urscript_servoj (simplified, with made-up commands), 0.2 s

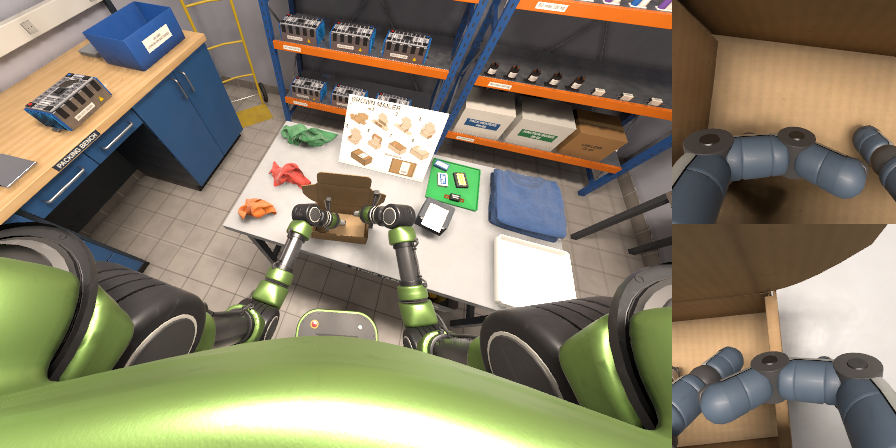R joints -11 -6 110 31 -71 94, 525 -102 101, 47 -8 -88, -9 -100 4, 18, tips 0 -34 146, 12 -22 97, -12 24 146. L joints -15 -1 94 33 -67 89, 525 65 23, 39 6 -92, -2 -100 -7, 35, tips 0 52 145, 12 21 98, -12 -21 147. Torso joints 707. Base. Camera 91 6 872, 45 3 -89, 6 -100 0
right: servoj([-0.1912, -0.0975, 1.9191, 0.5443, -1.2390, 1.6354])
right: rq_move(218)
right: set_thumb([0.000, -0.034, 0.146])
right: set_index([0.012, -0.022, 0.097])
right: set_middle([-0.012, 0.024, 0.146])
left: servoj([-0.2660, -0.0179, 1.6407, 0.5776, -1.1719, 1.5531])
left: rq_move(185)
left: set_thumb([0.000, 0.052, 0.145])
left: set_index([0.012, 0.021, 0.098])
left: set_middle([-0.012, -0.021, 0.147])
set_torso([0.707])
set_base([0.000, 0.000, 0.0000])

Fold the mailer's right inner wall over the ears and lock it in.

right: servoj([-0.1905, -0.0959, 1.9178, 0.5447, -1.2404, 1.6356])
right: set_index([0.012, -0.022, 0.098])
left: servoj([-0.2690, -0.0141, 1.6087, 0.5814, -1.1549, 1.5418])
left: rq_move(168)
left: set_thumb([0.000, 0.060, 0.145])
left: set_middle([-0.012, -0.020, 0.149])
set_torso([0.706])
